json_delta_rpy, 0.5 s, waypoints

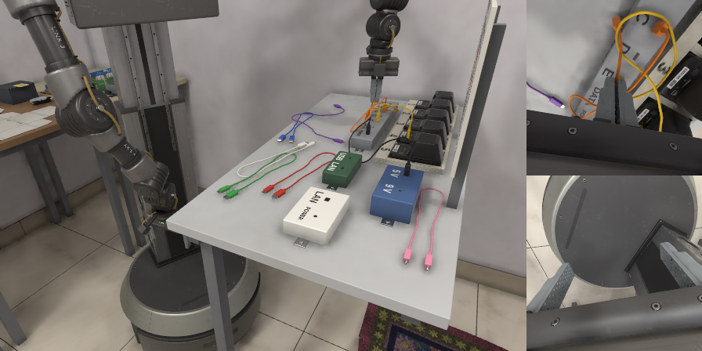R 130 -71 506, -20 6 -98, -76 -64 11, 110. L 329 591 903, 0 0 -100, 67 74 0, 2. Base. Camera 1084 -253 1239, -76 43 -48, 51 86 -4

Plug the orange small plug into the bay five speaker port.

{"right": {"position": {"x": -0.1, "y": 0.0, "z": 0.0}}, "left": {"position": {"x": 10.8, "y": -0.9, "z": 52.1}, "rotation": {"roll": -0.1, "pitch": 0.1, "yaw": 0.0}, "grip": 0.00}}
